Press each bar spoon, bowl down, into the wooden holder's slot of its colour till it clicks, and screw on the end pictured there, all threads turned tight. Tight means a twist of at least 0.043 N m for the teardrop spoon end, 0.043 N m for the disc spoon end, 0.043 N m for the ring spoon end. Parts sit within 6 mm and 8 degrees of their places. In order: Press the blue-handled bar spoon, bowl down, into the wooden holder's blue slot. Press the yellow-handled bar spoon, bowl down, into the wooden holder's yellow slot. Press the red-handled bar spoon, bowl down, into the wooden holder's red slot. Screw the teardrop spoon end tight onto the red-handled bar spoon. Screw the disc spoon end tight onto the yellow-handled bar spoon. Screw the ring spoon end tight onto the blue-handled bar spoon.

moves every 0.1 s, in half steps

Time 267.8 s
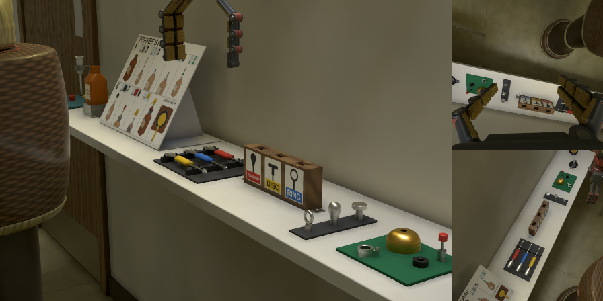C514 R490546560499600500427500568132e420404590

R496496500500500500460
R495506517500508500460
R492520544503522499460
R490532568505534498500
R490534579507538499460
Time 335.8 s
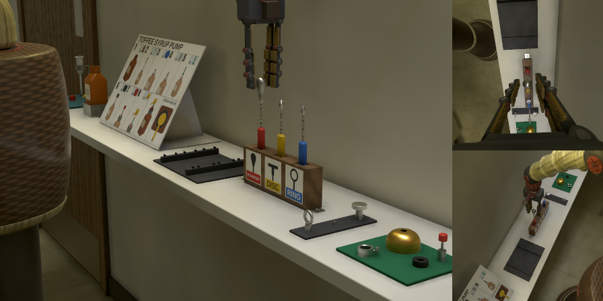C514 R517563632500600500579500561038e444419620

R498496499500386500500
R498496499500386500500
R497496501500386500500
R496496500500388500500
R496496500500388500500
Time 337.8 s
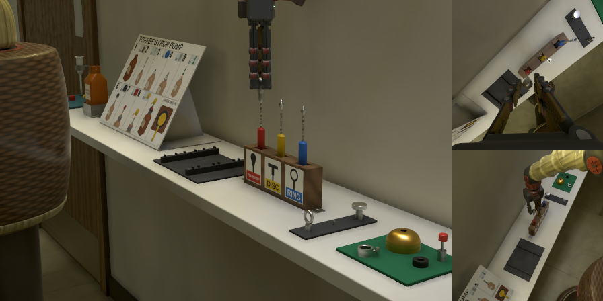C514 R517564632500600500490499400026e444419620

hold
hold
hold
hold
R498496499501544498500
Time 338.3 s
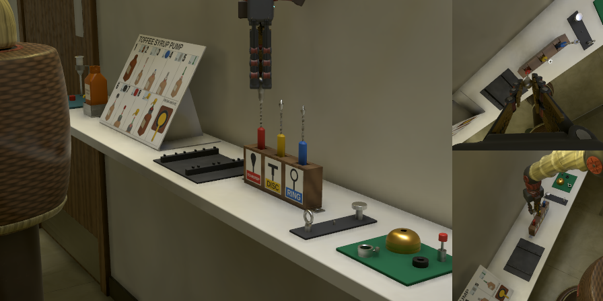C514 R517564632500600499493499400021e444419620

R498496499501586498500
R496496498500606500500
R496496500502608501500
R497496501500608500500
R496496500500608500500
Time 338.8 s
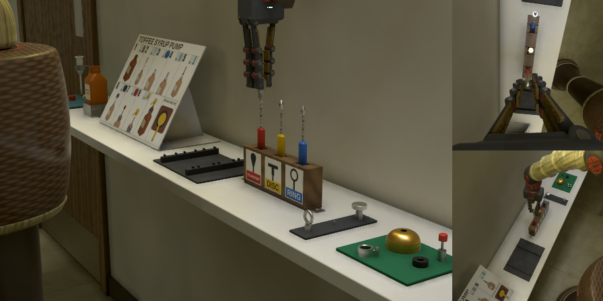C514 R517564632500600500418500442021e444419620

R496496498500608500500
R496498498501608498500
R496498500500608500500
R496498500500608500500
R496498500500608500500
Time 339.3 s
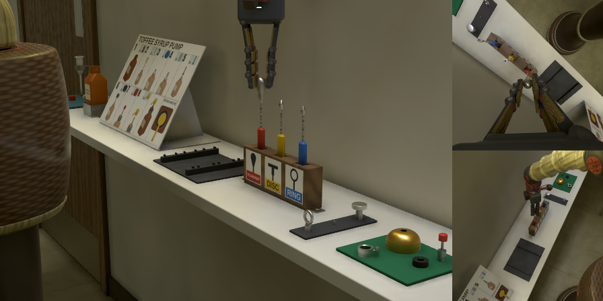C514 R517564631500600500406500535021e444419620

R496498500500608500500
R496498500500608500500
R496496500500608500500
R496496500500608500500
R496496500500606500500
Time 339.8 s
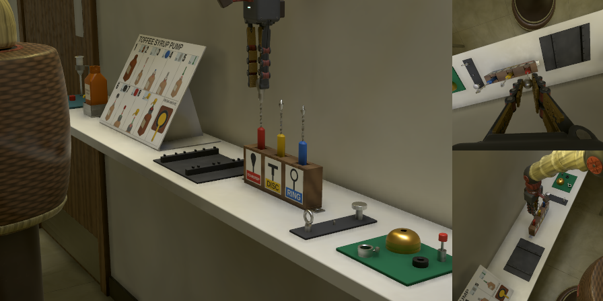C514 R518564631500600499476500597021e444419620

R496496500501606498500
R496496500501608498500
R497496501502608501500
R497496501502608501500
R497496501500608500500
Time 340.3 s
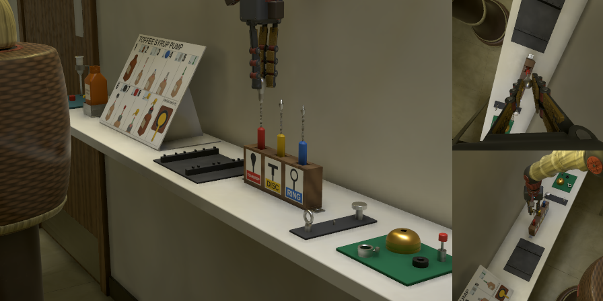C514 R517564631500600500567500575021e444419620

R496496500501602498500
R497496501501566498500
hold
R497494501500506500500
hold
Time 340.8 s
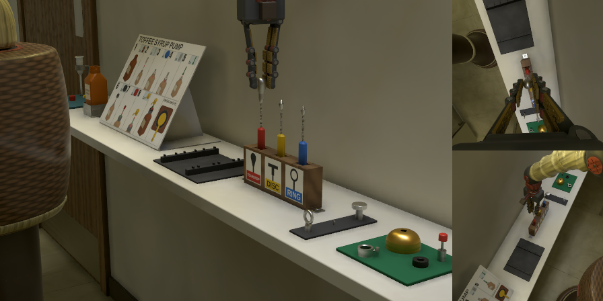C514 R517564631500600500593500536021e444419620

hold
hold
R498490499
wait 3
R496490500500502500517
hold
hold
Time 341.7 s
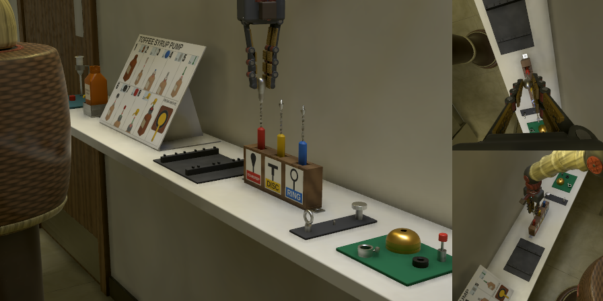C514 R517564631500600500594500535021e443419620

hold
hold
hold
hold
R498500499
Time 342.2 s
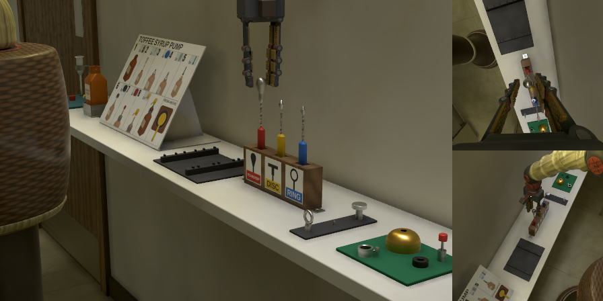C514 R517563632500600500594500535038e443419620

hold
hold
hold
hold
R496464500500496500500
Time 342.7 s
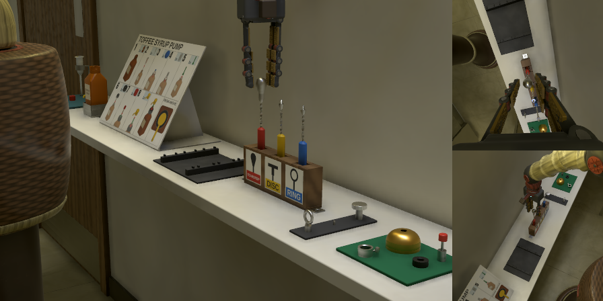C514 R517563631500600500594500535038e443419620

R496432494500492500500
R494420469501482498500
R486438437500472500500
R489474410500468500500
R499510395499470502500
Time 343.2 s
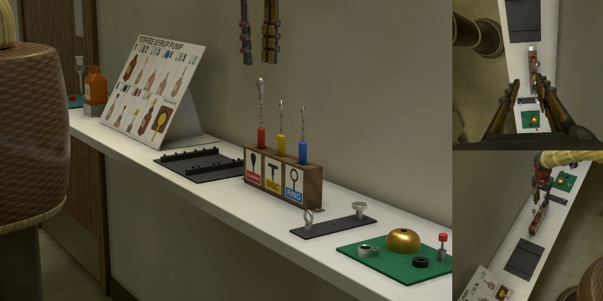C514 R516550617501600500585499553038e436411614

R513540394499470502500
R524550399498468499500
R531556407498464499500
R540556413498464499500
R547560420498462499500
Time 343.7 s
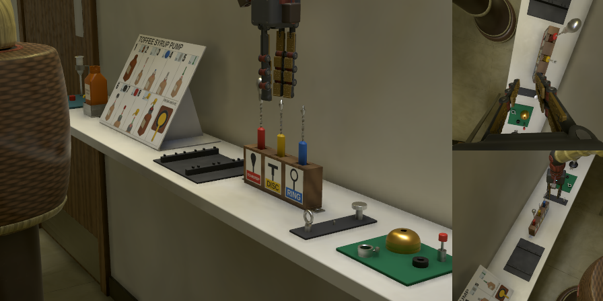C514 R524564592499600501565500576038e447421602

R555562428499460497500
R561562439499460497500
R566560448497460497500
R569556456497458497500
R570556465499458497500
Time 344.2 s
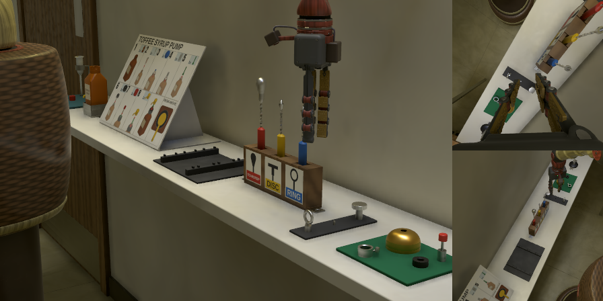C514 R541581578499600501533500595038e462440593

R568554473499460497500
R568554479499460497500
R566554487499460497500
R561556496499460497500
R547554503499464497500
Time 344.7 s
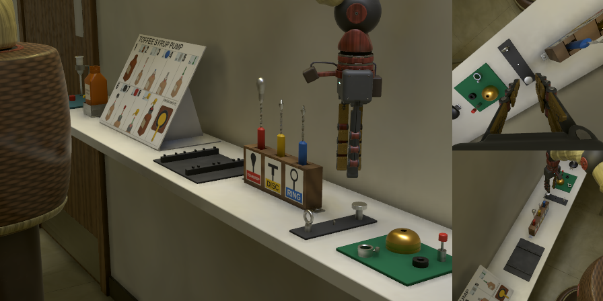C514 R558596573499600501497499600038e474462589

R531548504499470497500
R515536504500478496500
R505522504500486496500
R497508503499494497500
hold
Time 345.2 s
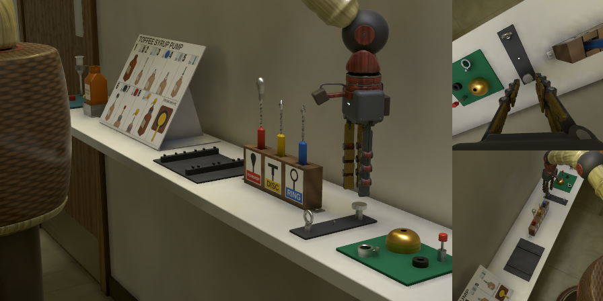C514 R562604574500600500483500599038e477472590

hold
hold
hold
R499514502
R499534502
R497544501
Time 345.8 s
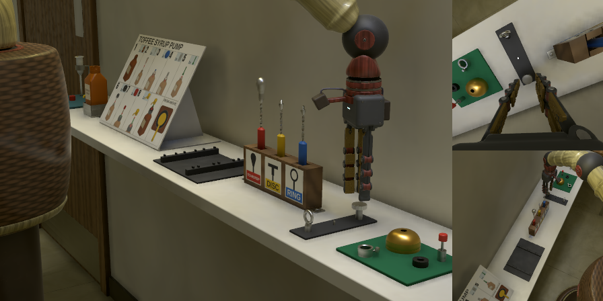C514 R562608574500600500483500599038e478476590

R498534499
R496516498
hold
R496494500
R496496500500500500462
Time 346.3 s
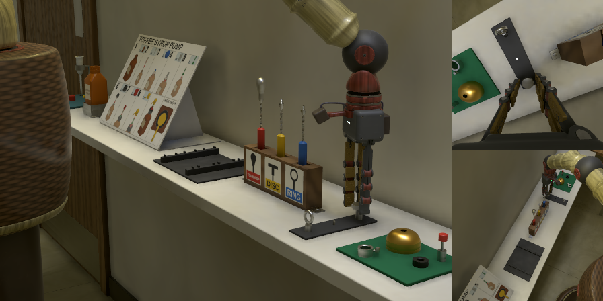C514 R562613574500600500483500599038e478479590

hold
hold
hold
hold
hold
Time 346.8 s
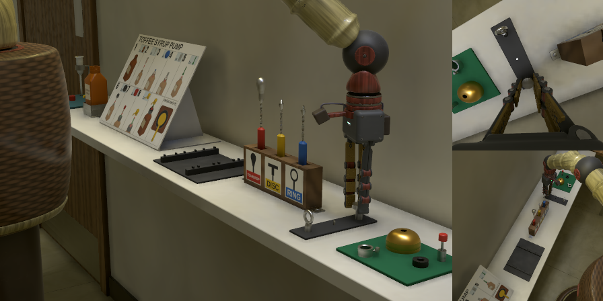C514 R562613574500600500483500599026e478480590

hold
hold
hold
hold
hold
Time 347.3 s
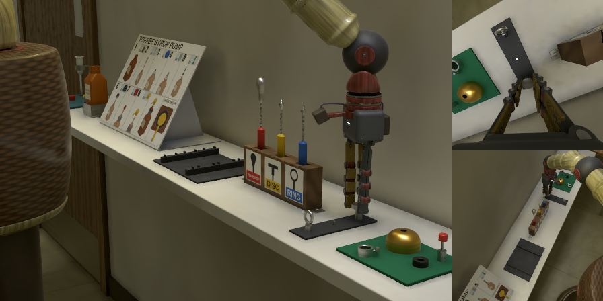C514 R562613574500600500483500599025e478480590

hold
R497482501
R497466501
R497452501
R493444501500502500500
R481422503500504500500
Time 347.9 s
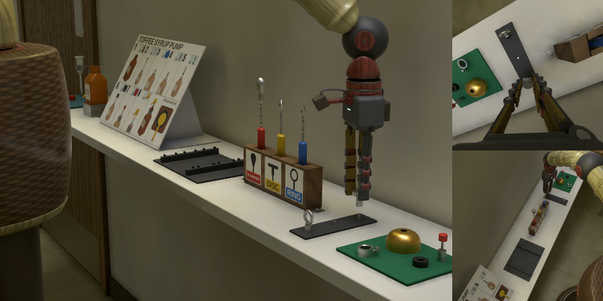C514 R562605574500600500484500599025e477473590

R469400506500506500500
R452392514500508500500
R436398523501508503500
R426408529501506503500
R424414535501504503500
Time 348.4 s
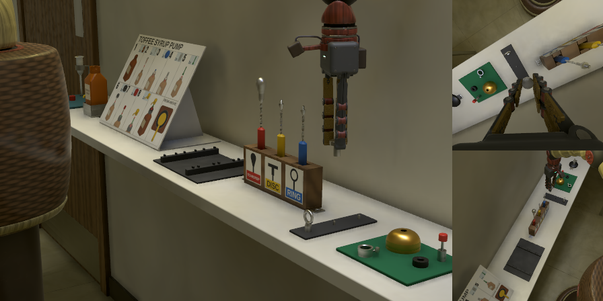C514 R549581578501600500489500599025e466446593

R423420543
R425422548501502503500
R425426557
R430428566501498503500
R439434576501496503500
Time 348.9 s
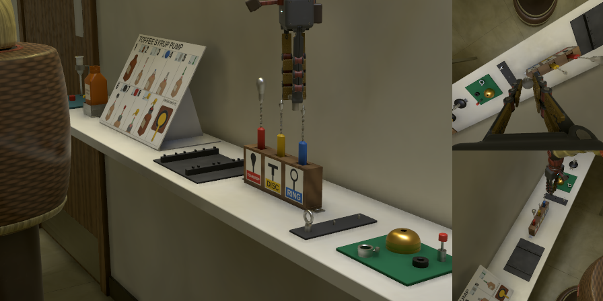C514 R531562592501600500490500600025e450424601

R450440585501492503500
R472458590501490503500
R493480588502490501500
R510510568502494501500
R517528542
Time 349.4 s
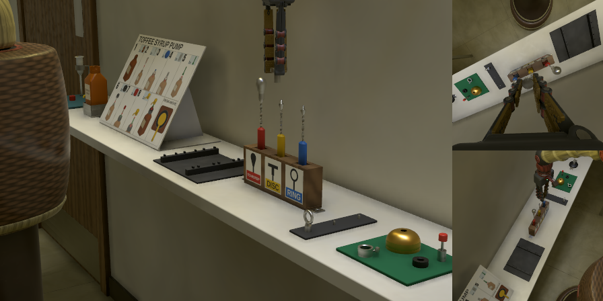C514 R526554613500600500484500599025e444418611

R510530517
R502520505
R496506500
hold
hold
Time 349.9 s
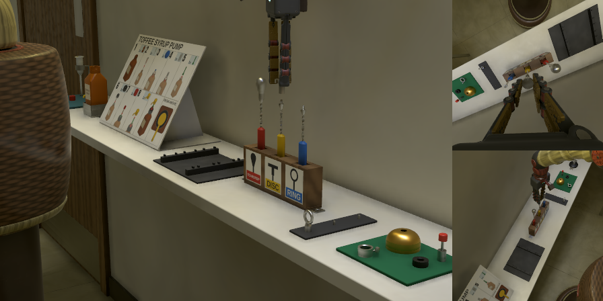C514 R528559615500600501484499599025e447421612

hold
hold
hold
R496502498
R494508499498500499500
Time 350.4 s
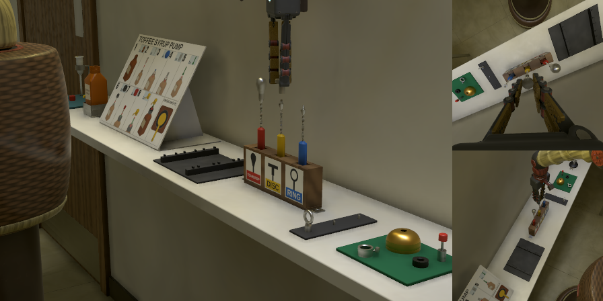C514 R528560616500600500483500599025e448421612

R494512499
R496510500
R498510499
R498510499
R497510501
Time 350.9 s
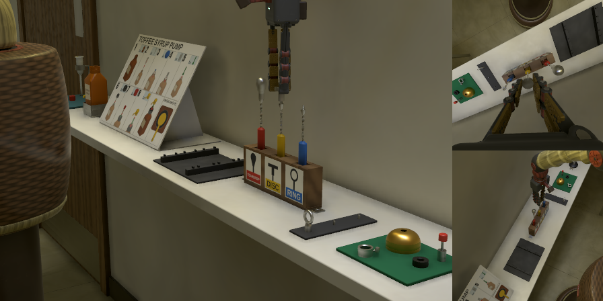C514 R527564615500600500483500599025e449423613

R497508501
R496506500
hold
hold
R496506500500542500500
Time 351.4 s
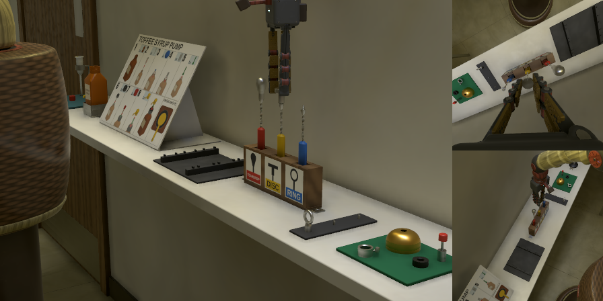C514 R528564616500600500483500599025e450424613

R496506500500584500500
R496506500500604500500
R496506500500606500500
R496506500500608500500
R496506500500608500500
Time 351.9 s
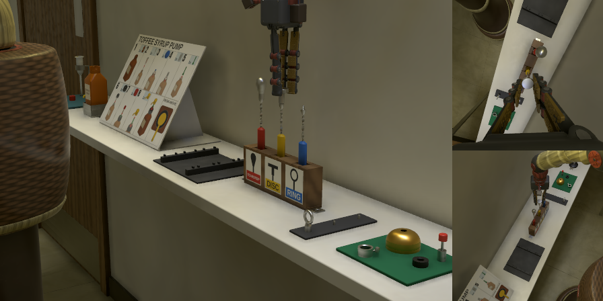C514 R528564615500600499564501577025e450424613

R496504500501608498500
R496504500501608498500
R497504501503608499500
R497504501503606499500
R497504501501606498500
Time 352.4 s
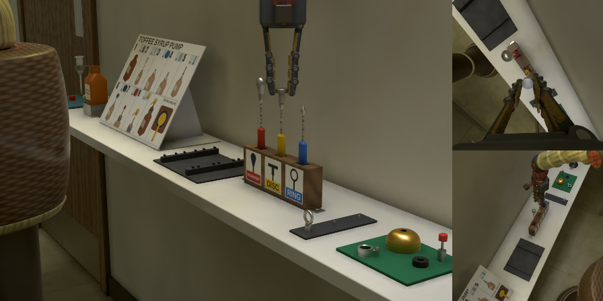C514 R527564615500600500600500492025e450424613

R497502503500608500500
R497502501500608500500
R497502501501608498500
R497500501501608498500
R497500501501600498513
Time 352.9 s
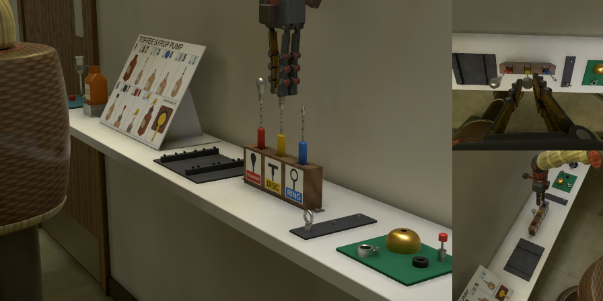C514 R527565615500600500551500414025e450424613

R497500501500560500500
R497500501500516500500
R497500501501488498500
R497500501501470498500
R497500501500438500500
